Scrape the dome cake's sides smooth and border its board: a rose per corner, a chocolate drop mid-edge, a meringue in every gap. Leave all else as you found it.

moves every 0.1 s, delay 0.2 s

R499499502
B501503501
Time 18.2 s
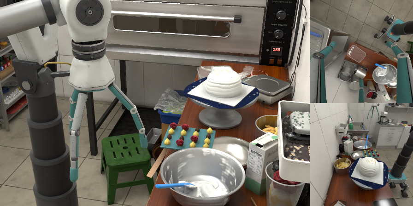C528 R465618423500600500532500595175t500404700i583548700m417548700e376564418

B502512505
B504524509
B506536514
R503495509 B508547518
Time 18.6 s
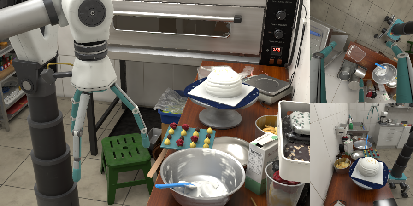C528 R467619425500600501532499595175t500404700i583548700m417548700e377564419

B509556521
B510561523
B511564525
B511565526
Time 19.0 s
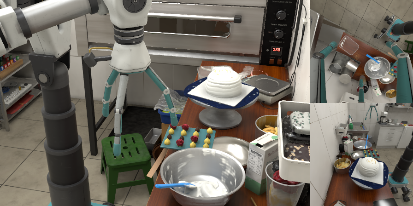C528 R485618449500600500526500597175t500404700i583548700m417548700e394564434

B511565526
B510562525
B509557523
B508549520
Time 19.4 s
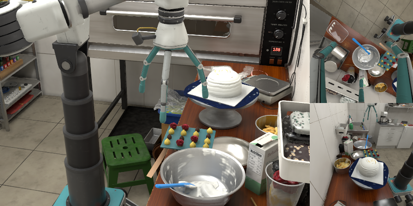C528 R506618481500600500519500598175t500404700i583548700m417548700e416564459

B507540516
B506530512
B503518507
hold
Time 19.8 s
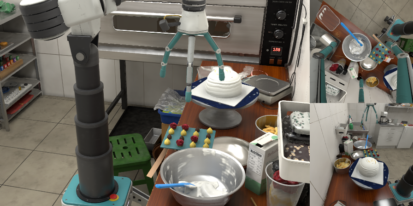C528 R520618506500600500513500599175t500404700i583548700m417548700e431564480

hold
hold
hold
hold
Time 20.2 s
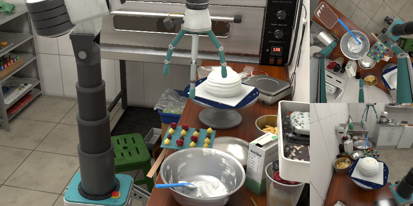C528 R521618508500600500513500599175t500404700i583548700m417548700e434564484

hold
hold
hold
hold
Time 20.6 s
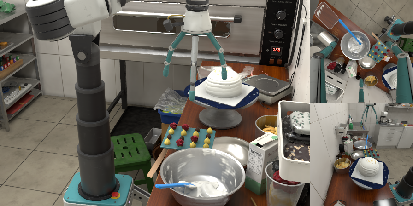C528 R521619507500600500513500599175t500404700i583548700m417548700e435564484

hold
R498501515
R498504530
R497508552
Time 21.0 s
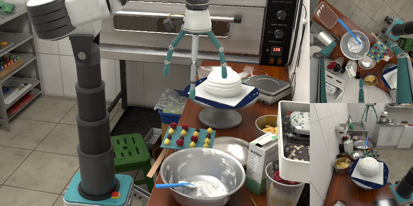C528 R521618508500600500513500599175t500404700i583548700m417548700e435564485

R497511567
R496513577
R496514580
R496513578
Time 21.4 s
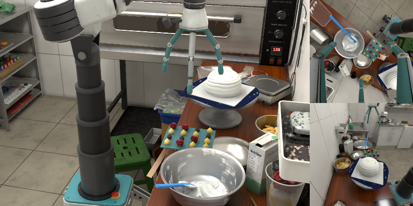C528 R521621524500600500513500599175t500404700i583548700m417548700e439566485

R496512572e536508509
R496510562e533505510
R497508550
R497504533
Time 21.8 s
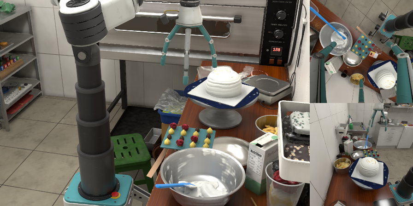C528 R520626549500600499513501599175t500404700i583548700m417548700e452569488

R498502517
hold
hold
hold
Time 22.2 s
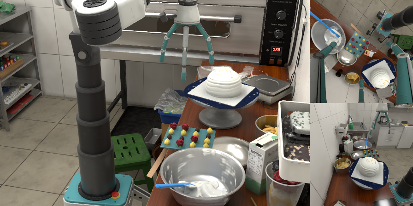C528 R519628559500600500513500599175t500404700i583548700m417548700e460570491

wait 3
R499498503
hold
hold
R498498503
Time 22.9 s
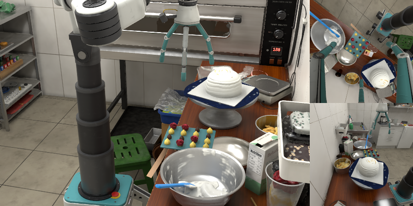C528 R519628559500600500513500599175t500404700i583548700m417548700e460570491

R498498502
hold
hold
hold
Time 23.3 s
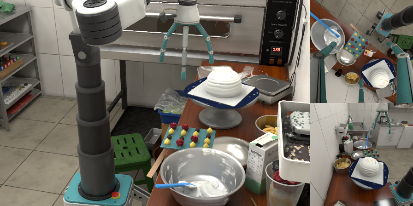C528 R519628560500600500513500599175t500404700i583548700m417548700e461570491

R501499501
R503501502500501499500
R506503502500501497500
R509505502499502496500
R513506501499502494500
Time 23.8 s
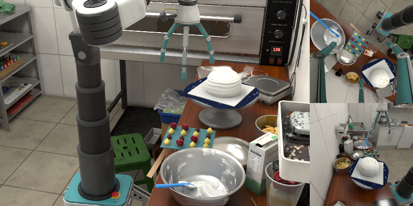C528 R519628560500600500513500599175t500404700i583548700m417548700e461570491

R517508501499503493500e496502498
R521510501500503491500e495501498
R524511501499503490500e498500499
R526512501499503489500e496504498
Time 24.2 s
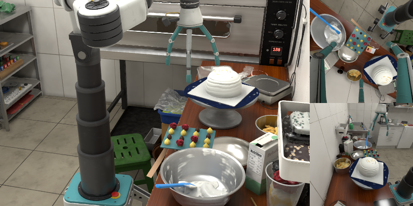C528 R525631560507600499516500599175t500404700i583548700m417548700e461572491

R529512502499502487500e497505499
R531513503499502485500e496507499
R532513503499501484500e496507499
R533513504499500483500e496506499
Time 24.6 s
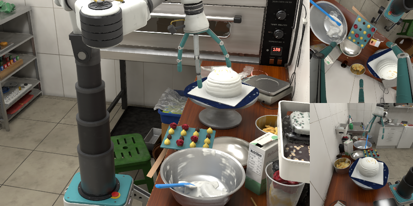C528 R535635560519598498519498598175t500404700i583548700m417548700e462572492

R534512506499499482500e498505500
R533512509499497481500e497508500
R532511513499495480500e498507500
R529510517499493480500e497510500
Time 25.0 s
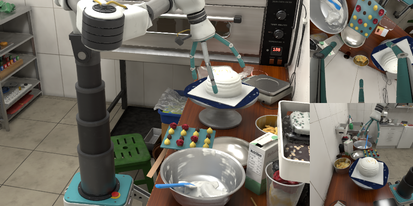C528 R547639561537593497518496598175t500404700i583548700m417548700e462574492

R526509521499491479500e497509500
R521509527500488479500e496509500
R515509533500485480500e497507500
R508508539500482480500e495508499
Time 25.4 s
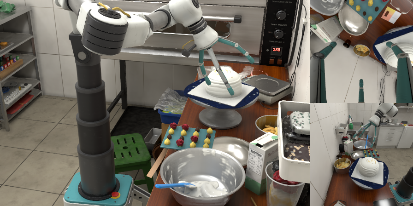C528 R558642566557582500509493599175t500404700i583548700m417548700e463577493

R500507545500478481500e494508499
R491507551499474481500e493509499
R483504557497467480500e491505497
R475500560494460478500e487503495
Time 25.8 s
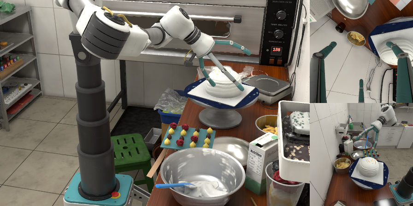C528 R562644579572568514487494599175t500404700i583548700m417548700e464580494

R471493555489453477500e481498492
R471487544484450475500e478492490
R474479529479450472500e473488488
R478474516477451469500e471484487
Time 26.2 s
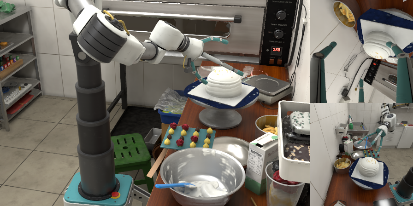C528 R555643600574552543445509583175t500404700i583548700m417548700e461582493

R478470508476452467500e470484488
R474469504477453466500e471484489
R465470506478452467500e474487491
R453474512480451468500e480491494
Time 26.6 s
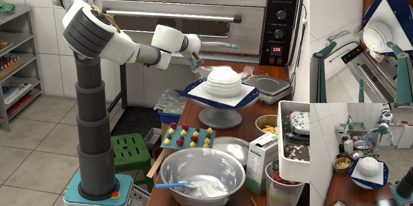C528 R546635607559543568422550537175t500404700i583548700m417548700e454577489

R438484519480449472500e488493496
R422498525480447477500e498496499
R412513526478447483500e510496502
R410526521476450489500e519500505
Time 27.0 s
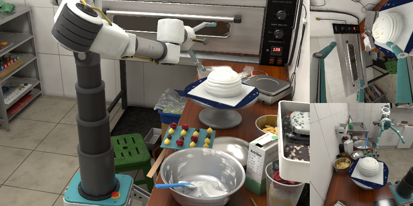C528 R529627611532544584440578482175t500404700i583548700m417548700e448572487

R418535511473456493500e527500508
R431541499471463495500e528502508
R446543488470469494500e529502510
R461542480470474492500e528500510
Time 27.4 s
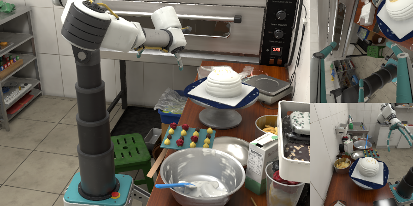C528 R498637616495565576474573437175t500404700i583548700m417548700e453572489

R475539473470479490500e526500511
R489535470471483488500e524500510
R501529468472487487500e522501510
R510523469474490485500e520501510
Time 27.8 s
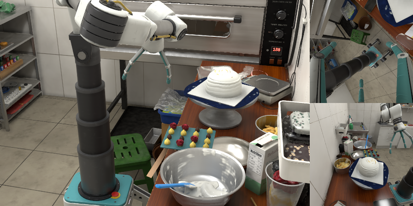C528 R485653607484587548502548413175t500404700i583548700m417548700e463572492

R517517470476493484500e519499511
R523512473478495483500e517500509
R526507476481497483500
R528503480483498484500
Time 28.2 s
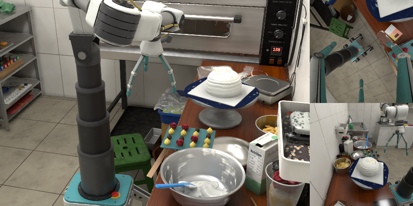C528 R489662595496598520518520404175t500404700i583548700m417548700e471572496

R527500483485499485500
R525497487488499486500
R523495489490500487500e506500504
R519494492492500488500
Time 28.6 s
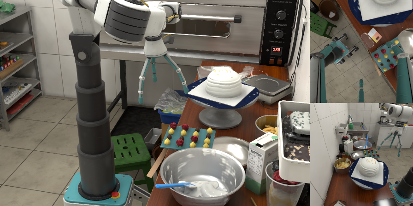C528 R500663586514599501523498403175t500404700i583548700m417548700e477572500

R516495494494501490500
R512495497495501492500
R508496498
hold
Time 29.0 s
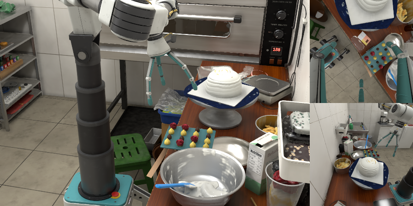C528 R507662583526596493521487403175t500404700i583548700m417548700e480572502

hold
hold
hold
R499507502t500501500i499500500m501500500
R498515502t500507500i494497500m506497500
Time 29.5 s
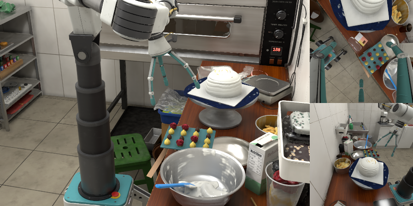C528 R509661582529595491520485403175t500404700i583548700m417548700e481572503

R498522502t500512500i490494500m510494500
R498524501t500511500i490494500m510494500
R497525501t500511500i491494500m509494500
R497525501t500511500i491494500m510494500
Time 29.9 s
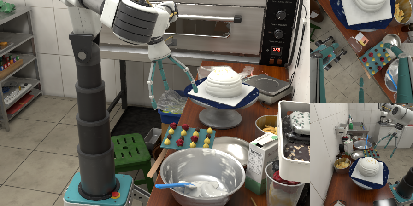C528 R509666582529595491520485403160t500414700i575543700m425543700e482574503

R497526502500499499500t500511500i491495500m509495500
R497525502t500511500i490495500m510495500
R497525501t500511500i490495500m510495500
R498525501t500500499i499500500m501500500
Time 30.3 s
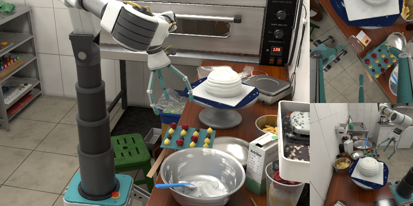C528 R508675582529595491521485403132t500428700i563536700m437536700e481579504

R498525501t500512500i485491500m515491500
R498525501t500502500i499499500m501499500
R499525501t500504500i497498499m503498499
R499525501
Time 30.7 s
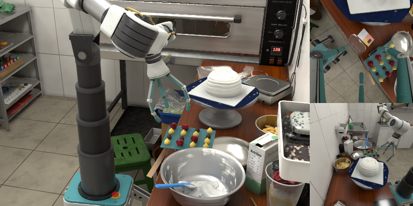C528 R508683582530595491521485403107t500439700i551530700m449530700e481584505

R500525501
R501525501e500509503
R502525500
R503525500
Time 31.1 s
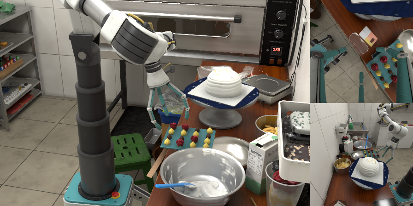C528 R508692582530595491521485403109t500439699i553531699m447531699e481588506

R504524500
R504524500
R505523500
R504522500
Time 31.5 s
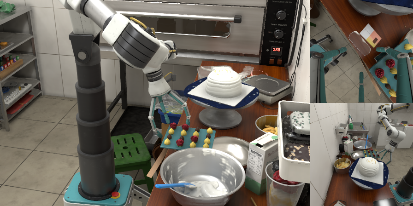C528 R509700582530595491521485403109t500439699i553531699m447531699e482592508

R503515500
hold
hold
hold
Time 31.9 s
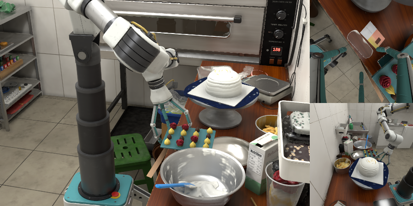C528 R511707581530595491521485403109t500439699i553531699m447531699e482595510

hold
R500505501
R500511502
R499515502
R498513502
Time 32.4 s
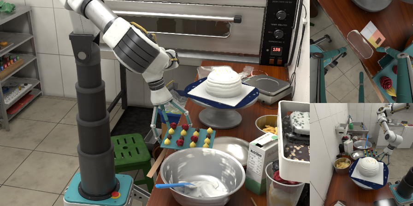C528 R511708581530595491521485403109t500439699i553531699m447531699e482596510

R495508502
R491503502
R487500502
R484500502
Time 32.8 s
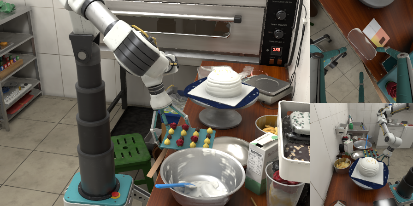C528 R511712582530595491521485403110t500439699i553531699m447531699e482599511

R482499502i499500501
R482499503
R482499504e498501499
R484500504i498499500e499501500
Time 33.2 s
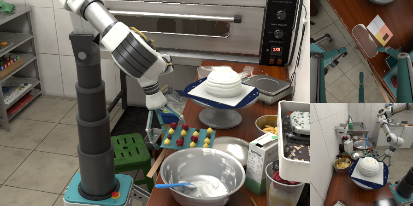C528 R506713582530595491521485403110t500439699i554532699m447531699e481600511

R488500504i498498500e499501500
R491500504i497498500
R494499503
hold
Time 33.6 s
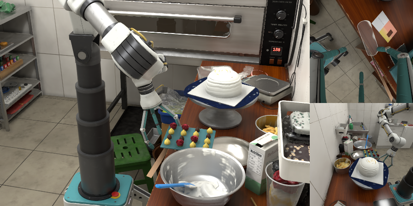C528 R501713583530595491521484403111t500439699i555532699m447531699e480601511

Ri496497500
hold
hold
hold
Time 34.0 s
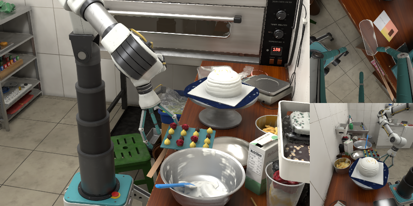C528 R500713583530595491521485403110t500439699i554531699m447531699e480601511

R498499502i497498501
R496499502
R495499503
R495499503
R496497503i497498500
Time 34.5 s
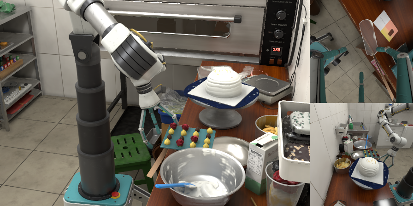C528 R500712583530595491521485403110t500439699i554531700m447531699e480601511

R497494502
R499490501
R500487501i501501500
R500489501i502502500
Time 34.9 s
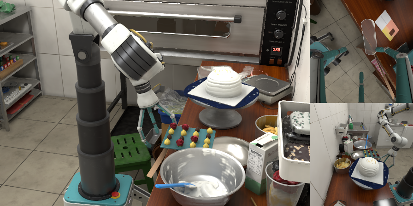C528 R499712584530595491521485403108t500439699i551529700m447531699e480602511

hold
hold
R499498501
hold
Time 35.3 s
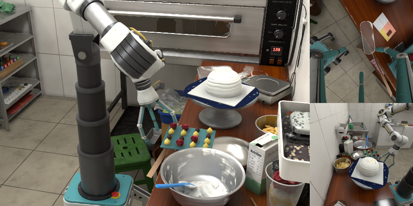C528 R499709584530595491521485403109t500439699i552530700m447531699e480600510

hold
R502499500504498500500t500506500i496497499m505497500
R504498499509496499500t500512500i491495499m510494500
R506498497513494498500t500512500i490494500m511493500
R506498497515493498500t500512500i489494500m511494500
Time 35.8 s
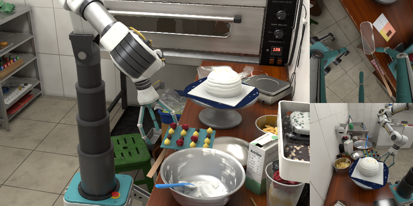C528 R499708584530595493522487403103t500442699i550529699m450529699e480600510

R506498498515493498500t500512500i489494500m511494500
R507497498516493498500t500512500i490494500m510494500
R507498498516493497500t500505500
R508498497516493497500t500519496i476486494m524486494
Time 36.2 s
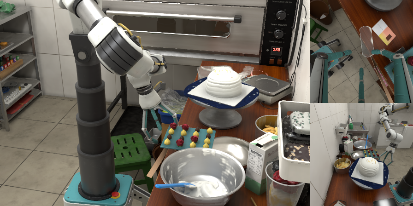C528 R501708584531594511529502404070t500459699i536521699m464521699e471594501

R507498497515493496500t500502500i498499500m501499500
R508498498515494496500t500512498i486492497m514492497
R511499502514495496500t500492502i511506503m489507503e487491492
R516500505511496497500e497495497
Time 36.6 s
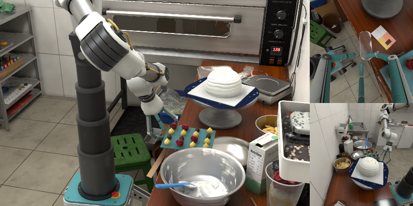C528 R504707584533590530537517409042t500470698i523513697m477513697e463588495

R518501508507497498500
R517501509m496502501
R511501508
hold
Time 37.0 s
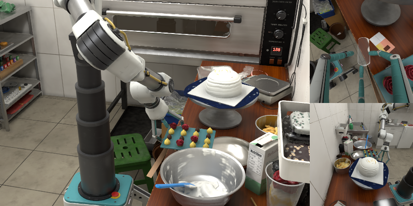C528 R509707586534584542541527413056t500465699i530517699m470518699e461586494

hold
hold
R499499500t500502500i498499500m503498500
R498499500t500508500i493496500m507496500
R497498499t500512500i490494500m511494500
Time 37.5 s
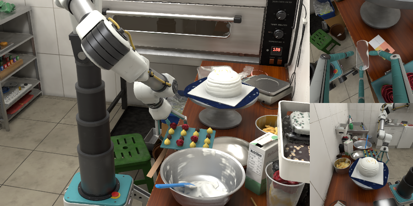C528 R512708587534584542542527413057t500465699i530517699m469518700e463587495

R496496499t500512500i490494500m511494500
R496495498t500512500i490494500m511494500
R497494498t500501500i499500500m502499500
R497494499t500511496i485492495m515491494
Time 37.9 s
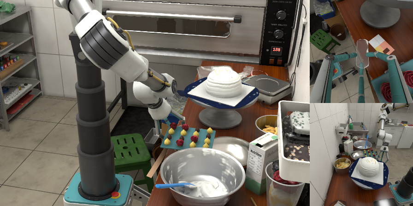C528 R511707587534584542542527413031t500479699i520511699m481511700e463586495

R498493500t500502500i498499500m502498500
R498492501i498499501m502499501
R498491501t500502500i495498499m505497499
R499490501t500522491i471484487m529483486
